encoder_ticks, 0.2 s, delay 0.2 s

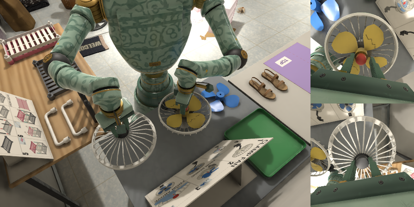R joints 86 27 -69 79 123 -130 65, 563 -168 248, 0 0 -100, 50 -87 0, 36. L joints 60 21 -57 105 119 -149 -172, 443 90 161, -1 0 -100, 86 -51 -1, 45. Torso joints 324. Base. Camera 948 -54 875, -61 3 -79, 13 99 -7
3026,2356,1269,2948,3451,567,2793,36,2728,2283,1401,3239,3404,351,86,45,324,0,0,2048

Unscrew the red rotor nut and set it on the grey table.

3025,2355,1269,2946,3450,567,2791,26,2729,2284,1401,3238,3405,352,85,0,324,0,0,2048
